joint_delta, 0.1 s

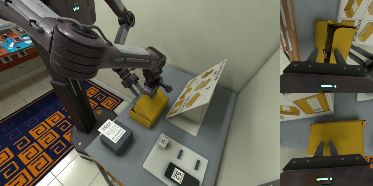R joints 79 25 -110 86 -49 -6 -12, 500 -41 135, 9 26 -96, -31 -91 -28, 20. L joints 28 30 -101 98 44 -47 -44, 413 -11 88, 73 -25 -64, 61 -20 77, 53. Torso joints 937. Base. Camera 541 -556 682, -16 67 -72, 96 28 5

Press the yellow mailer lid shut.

R496497499497503499499501 L499497504492492503506501 B500500500
